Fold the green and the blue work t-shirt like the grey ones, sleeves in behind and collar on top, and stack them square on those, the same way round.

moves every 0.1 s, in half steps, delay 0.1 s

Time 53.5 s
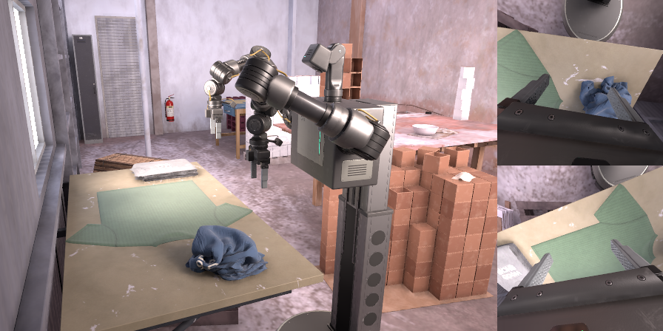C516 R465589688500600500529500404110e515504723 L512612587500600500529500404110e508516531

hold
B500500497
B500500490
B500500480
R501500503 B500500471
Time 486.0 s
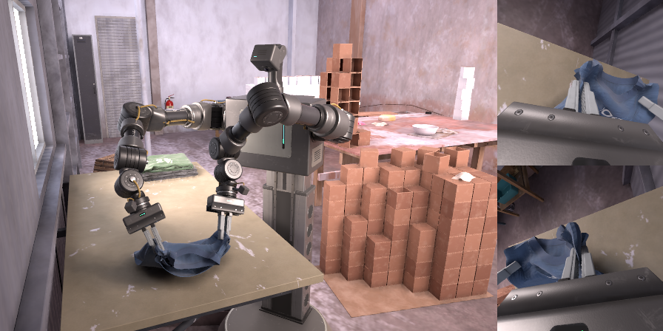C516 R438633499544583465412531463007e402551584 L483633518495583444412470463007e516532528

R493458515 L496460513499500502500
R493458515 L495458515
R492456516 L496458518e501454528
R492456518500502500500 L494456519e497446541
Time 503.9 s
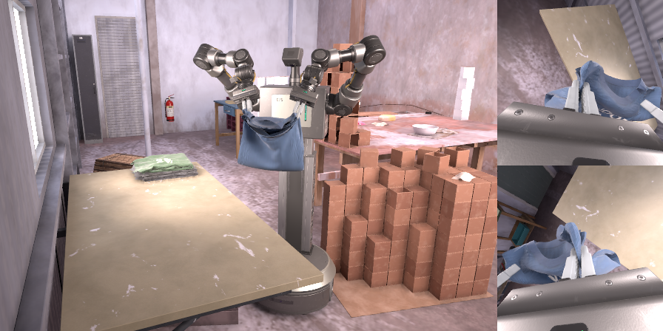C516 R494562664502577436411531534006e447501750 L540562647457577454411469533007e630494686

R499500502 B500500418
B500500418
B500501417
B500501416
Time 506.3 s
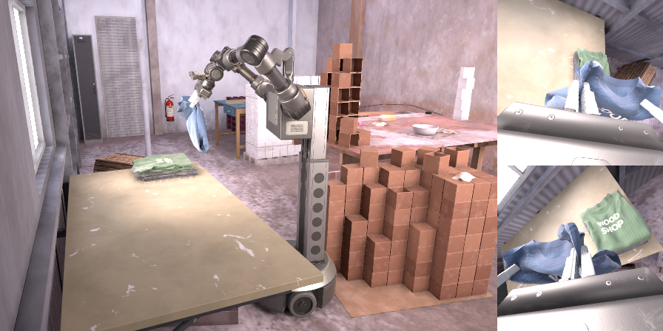C516 R420562792447577465483531594006e470501875 L429562743438577514482469594007e509494685

hold
R501498503
hold
L500500500
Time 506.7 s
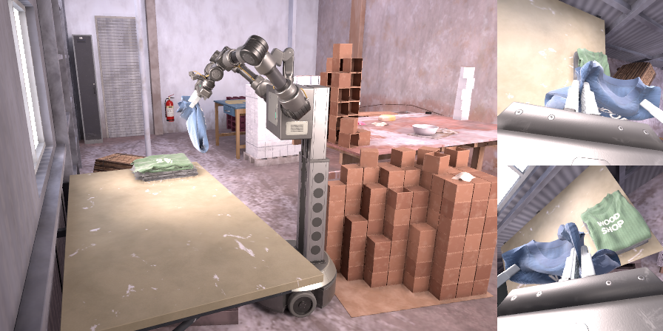C516 R420562792446577465483531594006e470501875 L429562743438577514482469594007e509494685

hold
hold
hold
B500500500
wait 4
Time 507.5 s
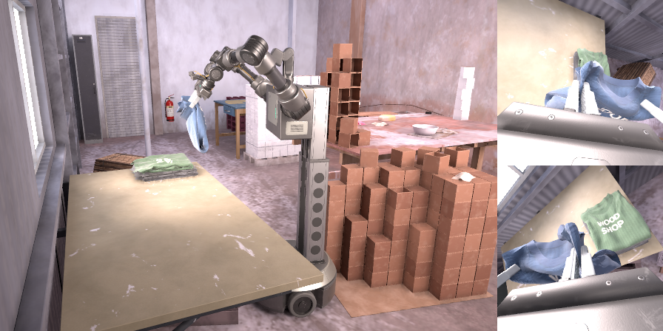C516 R420562792446577465483531594006e470501875 L429562743438577514482469593007e508494685

hold
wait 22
R491500514502498501500 L495500515500498500500
R482502528504496501500 L490502530502496501500
R479504537502496501500 L487504538502496501500
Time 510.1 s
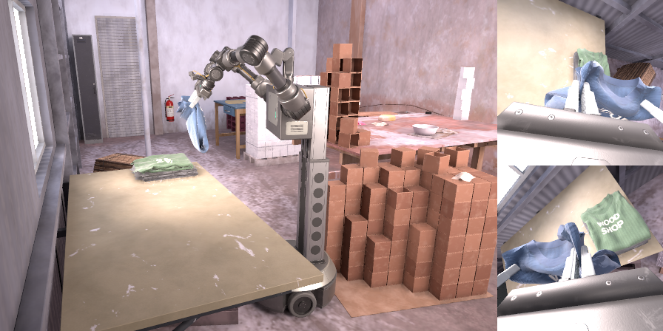C516 R419562793447577465482529594006e470502878 L428562744438577513481469593007e507494688

R479504539502496501500 L487504538502496501500
R480502535504496501500 L488502536502496501500
R481500532504496501500 L489502532503494503500
R482500530504496499500 L491502533
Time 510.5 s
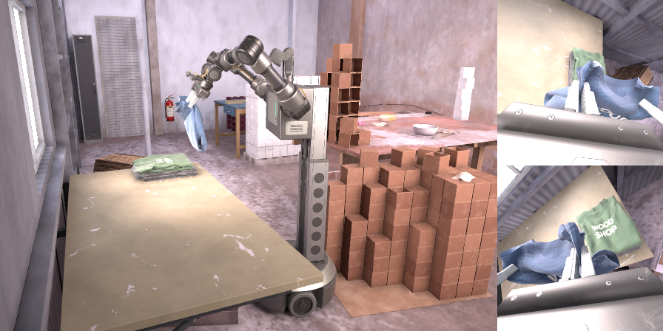C516 R414563801447578465478527594006e470505884 L425563753437577512478467592007e502494696

R481502532504496499500 L489502534502496501500
R478504535504496501500 L488502536502496501500
R478504535504496501500 L488502536502496501500e489496539
R481502534504496501500 L488502536502496501500
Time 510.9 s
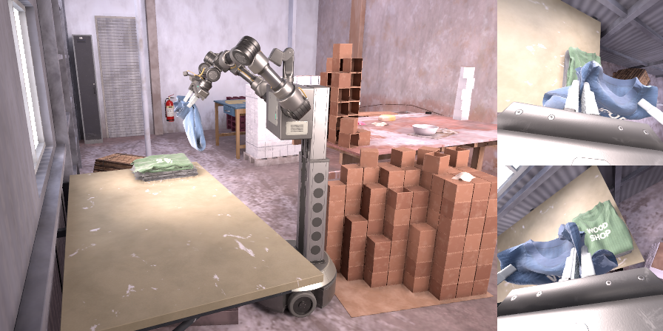C516 R410564808448578465475525594006e470508889 L423564760436576512475466591007e499494704

R481502534504496501500 L489502534504494501500
R479504533504494501500e506506519 L491504535504494501500
R477506532504494501500 L488506536502494501500
R477506532506494502500 L488508536502494501500
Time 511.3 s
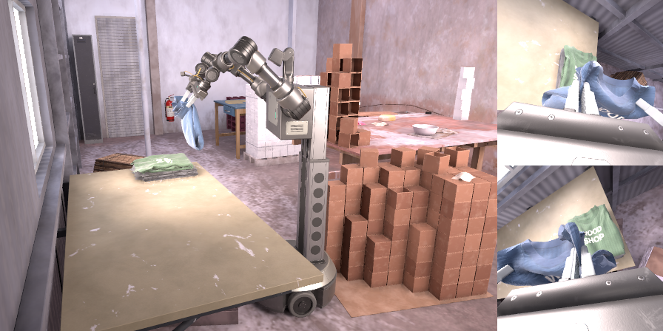C516 R405564816449579465470522593006e471509894 L420564768435575510472464589007e496495712

R479508533506494502500 L488508536503492503500
R479508533504494501500 L488508536503492503500
R477508532504494501500 L489508539504494501500
R476506534506494502500 L489508539502494501500
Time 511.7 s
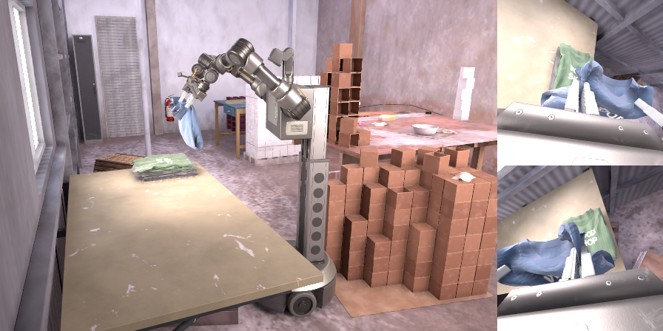C516 R400566823450579465466519592006e471512897 L417567776434575508467461586007e493497721

R479508533506494502500 L489510534502494501500
R483518526503496503500 L491518528501494503500
R487528519503496503500 L491528520501496503500
R489534515503498503500 L492532518e488516523
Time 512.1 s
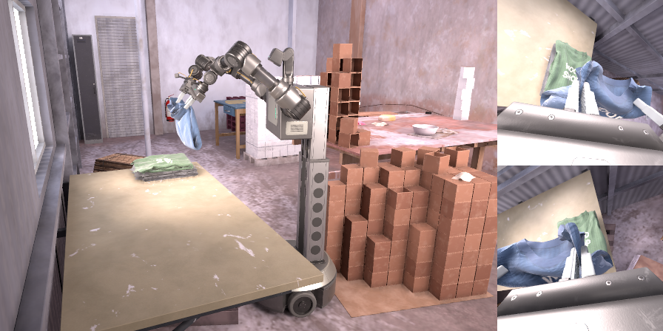C516 R395570829450580466462515591006e470516900 L415570783433574506464460584007e490500729

R489530515503498503500 L492530516502498501500e491514522
R495518509 L497520509
R499506504
hold
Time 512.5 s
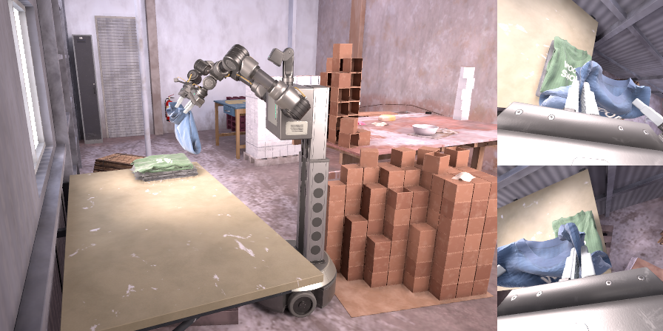C516 R393575832450580466460513591006e470518901 L413576786433574506463459584007e488503732

hold
hold
hold
hold
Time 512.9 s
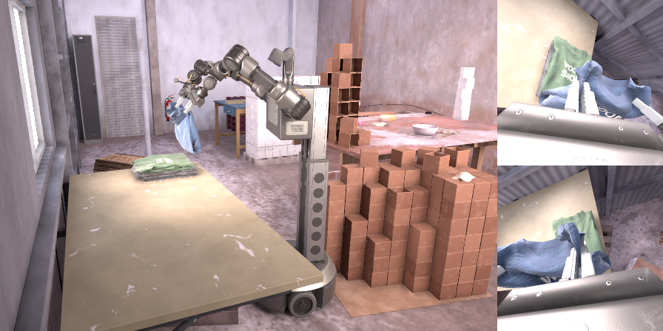C516 R393575831450580466460513591006e470518901 L413575786433574506463459584007e488503732

hold
hold
hold
hold
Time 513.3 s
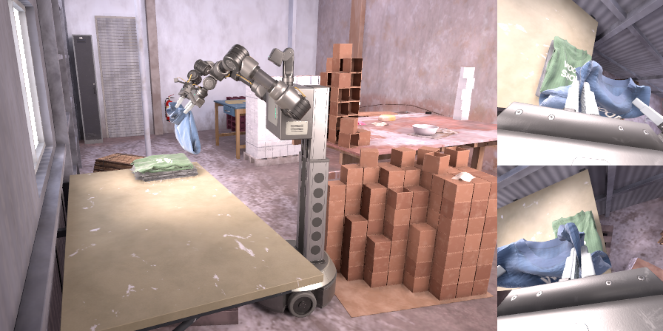C516 R393575832450579466460513591006e470518901 L413575786433574506463459584007e488502732

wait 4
L501500498
R504508499502504501500 L499508496499502502500
R507518498502506501500 L498518493499504502500
R506522494502506501500 L497522491500506500500
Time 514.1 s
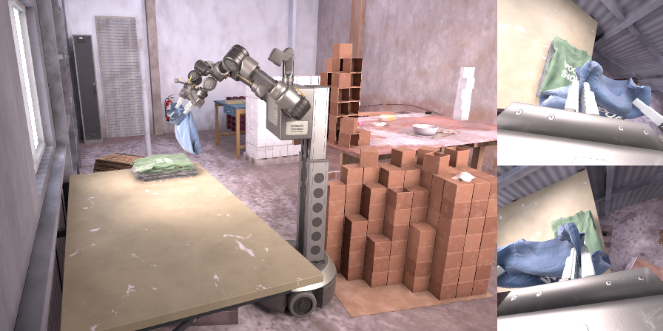C516 R394577831449580468462513592006e469519901 L413577786432573507465459584007e487503731

R506522494500506500500 L497524491500506500500
R506522496500506500500 L497522491499506502500
R507522498502506501500 L498522493499506502500
R505520497501504503500e497500497 L497522495
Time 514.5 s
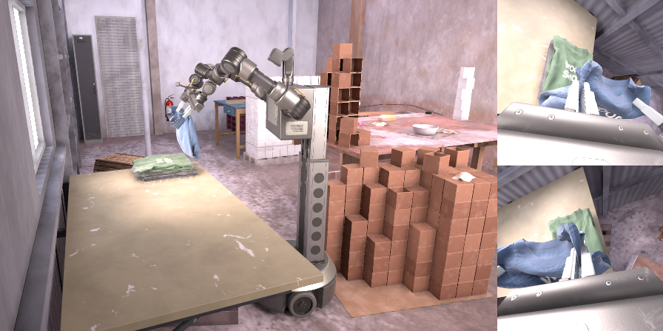C516 R395582830447580470466512593006e468520900 L412582784432573510469459586007e485506727

R503520497501504503500 L497522495499502502500
R501520498503504503500 L497520497
R500524500503502503500 L497522497
R494522498 L493520496499500502500
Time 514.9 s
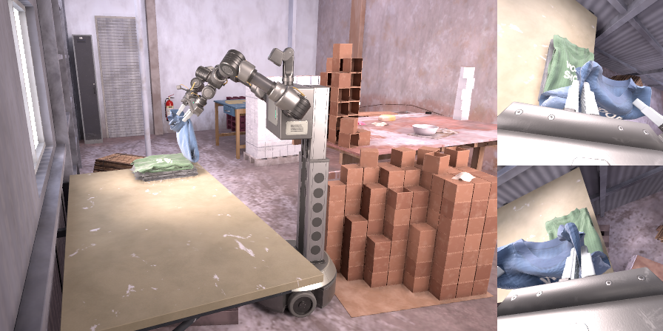C516 R395587830445579472468510594006e467521900 L411587783431572510470459586007e483509727

R489520496501502503500 L489518494
R487516494503502505500 L485518493499500502500
R486518491 L485518493
R482516492501500503500 L484516492501498503500
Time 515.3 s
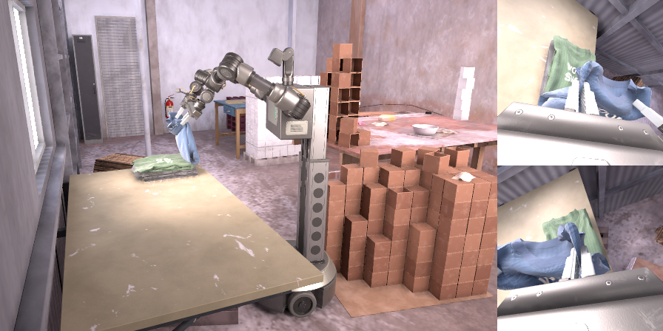C516 R392591829443578474468509594006e465524898 L408592782431571510471460587007e481513726

R479514493501500503500 L482514492501498504500
R479512493501498504500 L480514491
R480512491503498505500 L479512493499498502500
R477512492 L482512492501496503500e496510507
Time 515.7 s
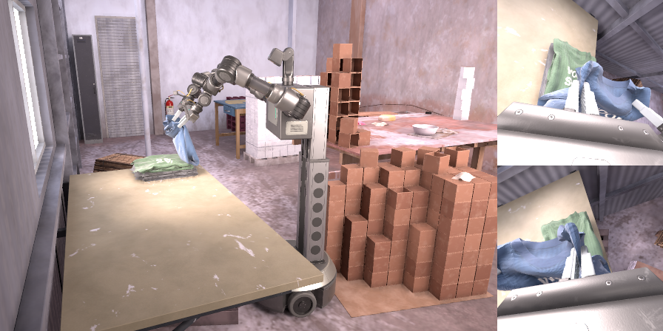C516 R388594827441577474467507594006e462526895 L404595780429570509470459586007e479516726

R478512491501500503500 L482514492
R477512492501500503500 L480512491501498504500
R478514491503500505500 L479514493
R478516491503498505500 L479516493499498502500
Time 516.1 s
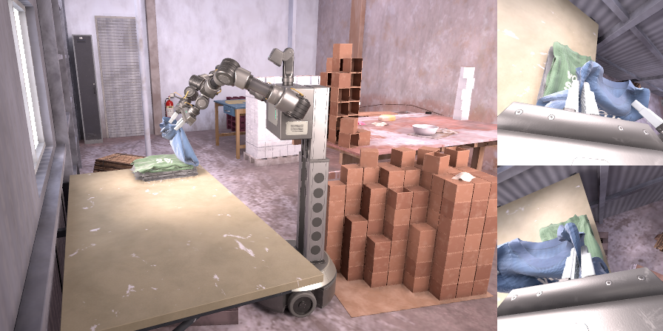C516 R383597825440576474467505594006e459529892 L399598778427568508470458585007e478519727

R477516492 L478518491499498504500
R477518492501500504500 L478516491501498504500
R476516490502500507500e489508482 L478516491501496504500
R476518490 L478518489
